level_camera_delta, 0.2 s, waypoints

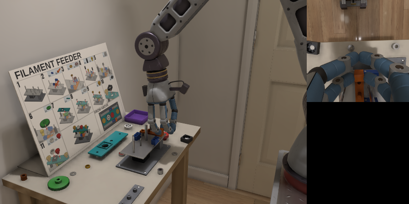R 36 402 785, 16 98 -8, -44 0 -90, 0, tips 18 -5 146, 18 8 146, -18 16 147, -18 -13 147. Base. Camera 495, 0 37 93, 100 1 0

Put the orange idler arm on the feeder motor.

R500505499t500503499i500497499m500494498r500506498 B500500500
